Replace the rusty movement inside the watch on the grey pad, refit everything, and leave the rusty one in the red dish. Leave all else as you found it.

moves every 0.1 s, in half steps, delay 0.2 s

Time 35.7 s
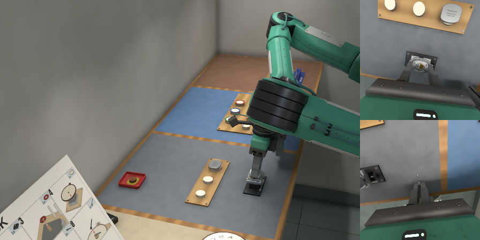C527 R577700573499600499534501594006e593622662 L553696541486599495532509594041e550603460

L503502502505500487500e496516486
L502502501505500487500
L500502500504500489500
L500500500502500492500
L502500501
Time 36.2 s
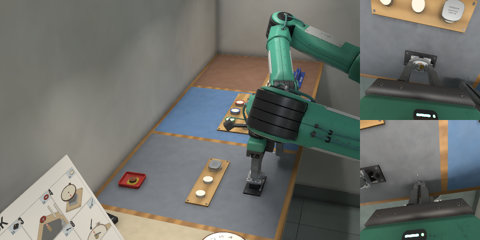C527 R577700573499600499534501594006e593622662 L552697541497600499533502594041e549607456

hold
hold
L502498501502500501519
hold
hold
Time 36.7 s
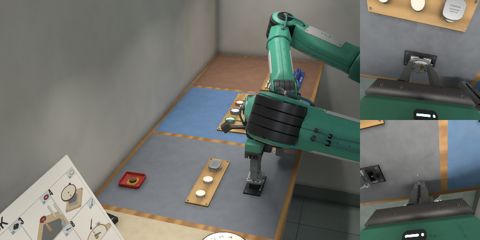C527 R577700573499600499534501594006e593622662 L552697541500600500533500595049e549608455

hold
L502496501
L500486500
L495476504
L474474522
L450480543e488498541
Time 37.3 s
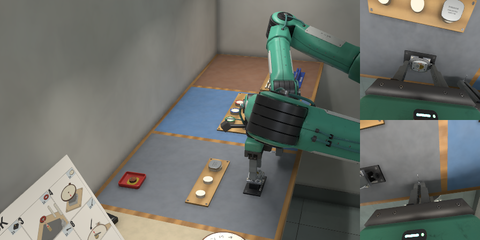C527 R577700573499600499534501594006e593622662 L552694541499600501533499595060e550607454

L430494559e480508560
L420506567e476518571
R501498489 L418514568499500502500
R500496475 L421518566
R497496452e471492454 L438530552
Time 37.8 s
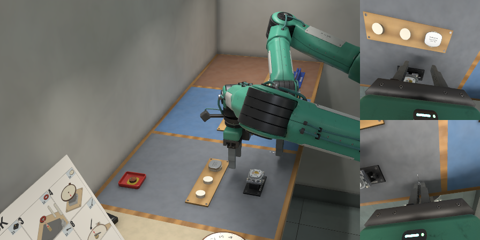C527 R577700573499600499534501594006e593622661 L534694556500600500533500595060e545609469

R493496432 L457540535
R490494412 L478538518
R491496403 L493526505
R490494400 L503512499
R487494401e465500404
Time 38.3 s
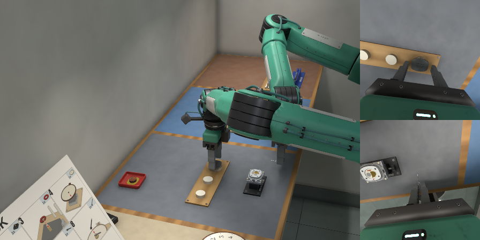C527 R575700555500600500534500594006e583621644 L524702564500600500532500595060e541617478

R481494416 L503498499
R475496435
R473498466
R474500492
R481498505
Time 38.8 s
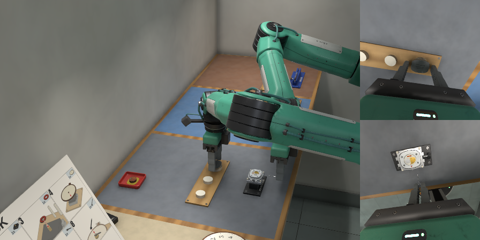C527 R569699535500600500534500594006e576621625 L524703564499600500533500595060e541617478

R489498507
R495498504502500501500
hold
hold
hold
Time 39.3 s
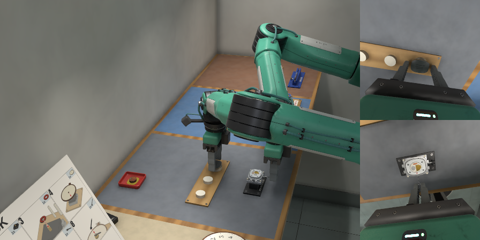C527 R566699536499600500534500594006e576622625 L524703564499600500533500595060e541617478

R495498504
R489498507
R484500507
R484500507
R485498506
R488498505
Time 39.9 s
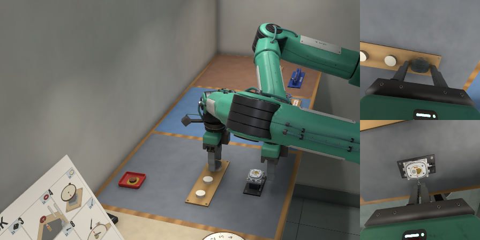C527 R563699537499600500534500594006e576622626 L524703564499600500533500595060e541617478

R491498504
R490498506
R490498506
hold
R496500502
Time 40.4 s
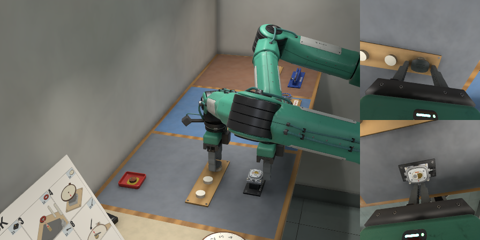C527 R561699538501600500533500594006e576623627 L524702564499600500533500595060e541617478

R501500503
R504498500
hold
R507498499
hold
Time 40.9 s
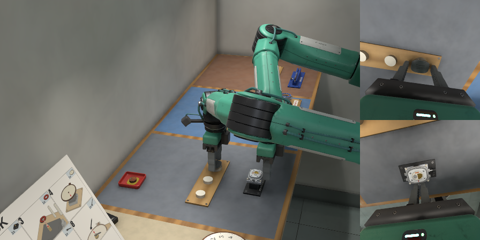C527 R561699538499600500534500594006e576623627 L524703564499600500533500595060e541617478

hold
R502498501
hold
hold
hold
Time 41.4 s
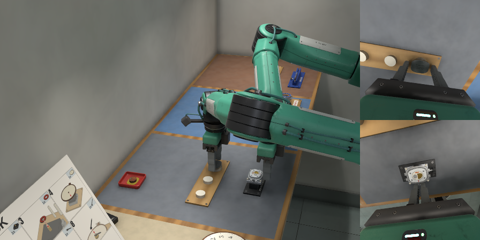C527 R561699538499600500534500594006e576623627 L524703564499600500533500595060e541617478

R502498501500500500516 L502498501500500500476
hold
hold
hold
R507494499
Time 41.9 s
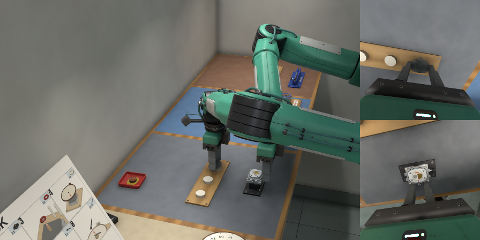C527 R561699538499600500534500594022e576623627 L524703564499600500533500595047e541617478

R513486498
R520478505
R531468527
R539462552
R543464575
R544468589 L503494502
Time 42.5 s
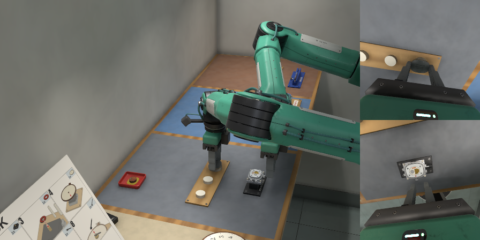C527 R566694541499600500534500594022e579619633 L524703564499600500533500595047e541617478

R543470594e550482595 L502484501
R542472588 L506468494
R538474579 L517454478
R533478567 L534452457
R524484546 L551464435e519474435
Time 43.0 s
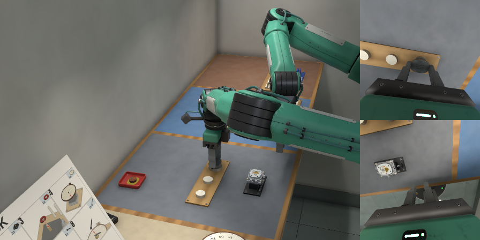C527 R577686563499600500534501594022e591615655 L524698563499600500533500595047e542614475

R514490524 L565480422e522478425
L577486422e525482427
R502498501 L583490434e524484438
L586496454e519486462
L576506472
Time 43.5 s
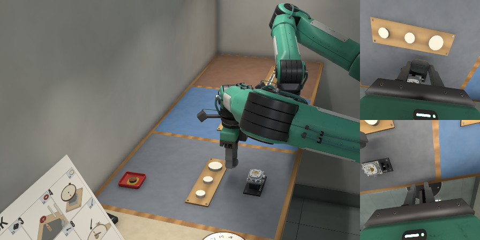C527 R581683572499600500534500594022e596614662 L540691546499600501533500595047e548608457

L549516486498500499500
R502500501 L521518496
L507512499
hold
hold
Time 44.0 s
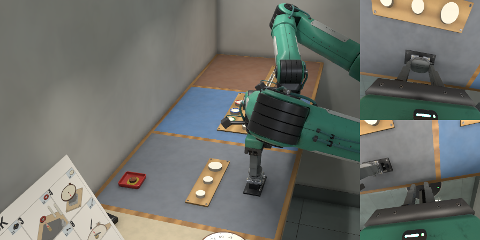C527 R581684572499600500534500594022e596614662 L552694541499600500533501595047e549607455

hold
L500504500
L500510500
L502510501
L502506501
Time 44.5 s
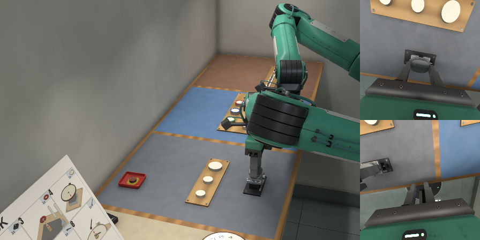C527 R581684572499600500534500594022e596614662 L552695541499600500533500595047e549608455

L500510500
L502516501
L502524501
L500528500
hold
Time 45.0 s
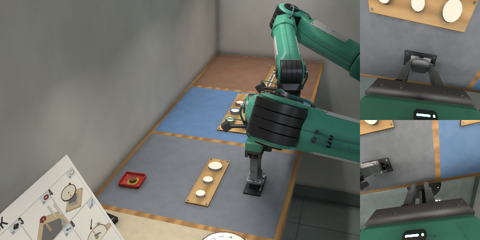C527 R581683572499600500534500594022e596615662 L552697541499600500533501595048e548609455

hold
L500514500
L500506500
L500500500
L500496500
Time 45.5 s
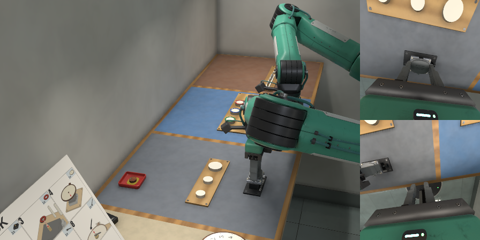C527 R581684572499600500534500594022e596615662 L552697541500600500533500595047e548609455

L502494501
hold
hold
hold
L502500501
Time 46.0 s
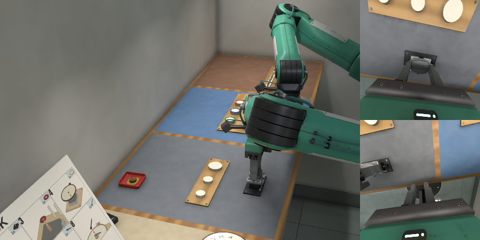C527 R581683572499600500534500594022e596614662 L552697541499600500533500595047e549609455

L502502501
hold
L502502501
L502500501
hold
L502500501500500500510
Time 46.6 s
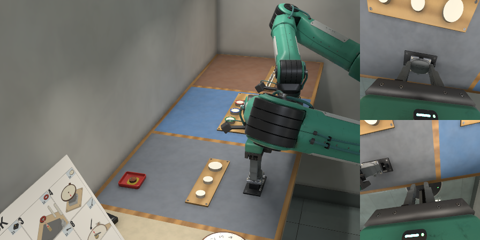C527 R581683572499600500534500594022e596614662 L552697541499600500533500595047e548609455

L502500501500500500506e500496504
hold
hold
L502496501
L502492501
L503488499
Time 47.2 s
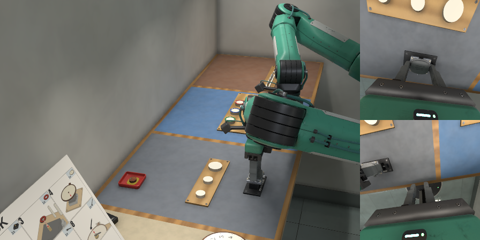C527 R581684572499600500534500594022e596614662 L552697541499600500533500595053e549608455

L503486499
L504486500
L503490499501502498500
R502498501 L503496499
L503500499500500500500
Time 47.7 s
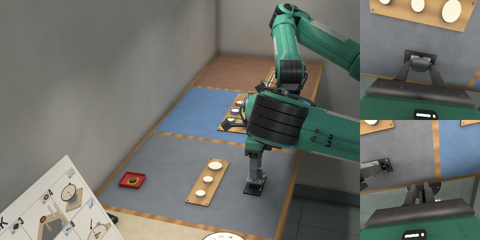C527 R581684572499600500534500594022e596614662 L553695541499600500533500594053e549607454

hold
L502498501
L502498501500500500460
hold
hold
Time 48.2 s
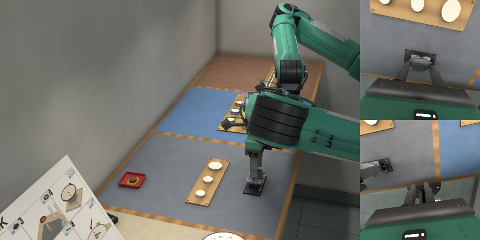C527 R581683572499600500534500594022e596614662 L553695541500600500533500594052e549608454

hold
hold
L503500499
L503504499
L503510499
L502516501
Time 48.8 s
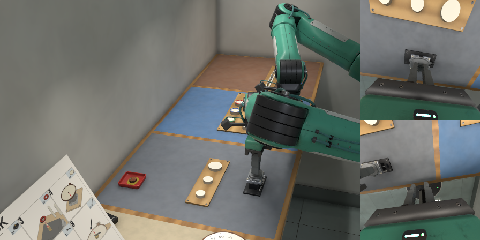C527 R581683572499600500534500594022e596614662 L553695541500600500533500594013e549608454

L502520501
L502526501
L500528500
L502524501
L502516501
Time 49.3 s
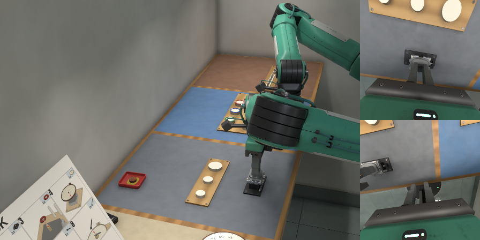C527 R581683572499600500534500594022e596614662 L553696541499600500533500594013e549609455

L502506501
L502498501
L502490501
L502490501
L503492499
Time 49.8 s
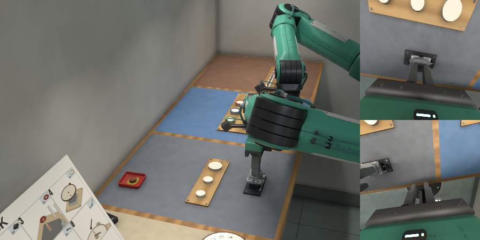C527 R581684572499600500534500594022e596615662 L553696541500600500533500594013e549609454

hold
hold
L502500501500500500540
L502500501500500500540
L503498499500500500537
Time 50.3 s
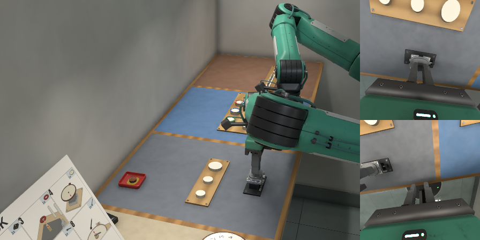C527 R581683572499600500534500594022e596614662 L553694541500600500533500594013e549608454

hold
hold
L502504501e500498504
L500508500
L502510501
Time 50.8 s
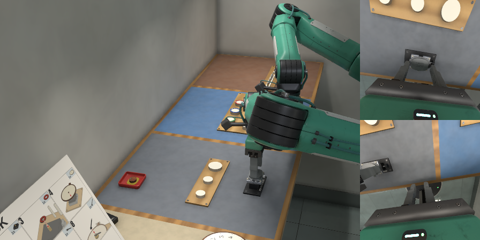C527 R581683572499600500534500594022e596614662 L553694541500600500533500594056e549608454

L502508501
L503506499
hold
hold
hold
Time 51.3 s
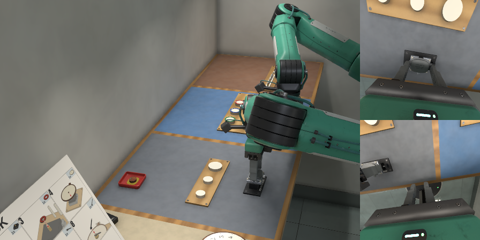C527 R581683572499600500534500594022e596614662 L553697541500600500533500594056e549609455

L502498501500500500479
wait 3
L502498501
L502496501
L502494501
hold
hold
L502498501
hold
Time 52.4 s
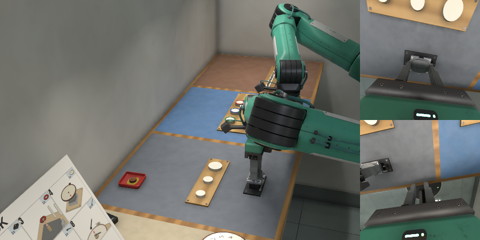C527 R581683572499600500534500594022e596615662 L553697541500600500533500594047e549609455

hold
hold
L502498501500500500516
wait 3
L503494499
L503482499
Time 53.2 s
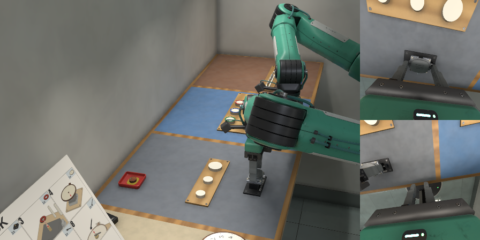C527 R581683572499600500534500594022e596615662 L553697541500600500533500594063e549609455

L502466497
L503444490
L504430477
L505428466e532474456
L506438465
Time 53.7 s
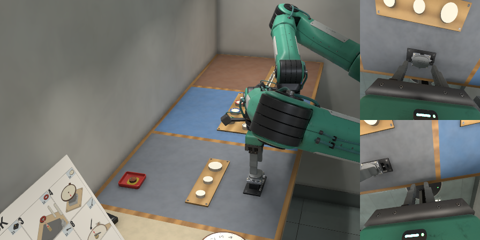C527 R581683572499600500534500594022e596615662 L553686538500600500533500594063e552605450

L506456473
L504474484499500502500
hold
L503496499
hold
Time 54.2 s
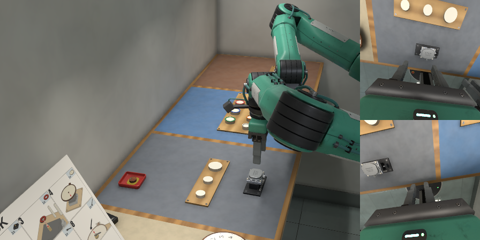C527 R581683572499600500534500594022e596614662 L554676532499600500533500594063e558602442

hold
hold
hold
hold
hold
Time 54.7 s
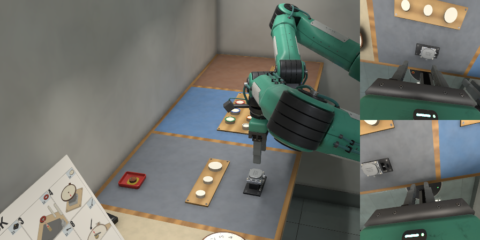C527 R581683572499600500534500594022e596614662 L554676532499600500533500594063e558602442

hold
hold
hold
hold
hold
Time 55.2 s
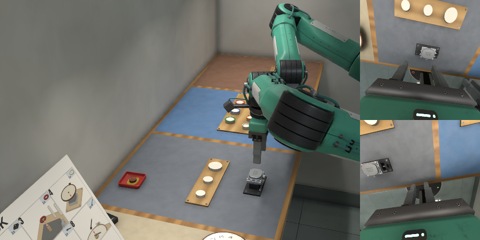C527 R581683572499600500534500594022e596614662 L554676532499600500533500594063e558602442

done
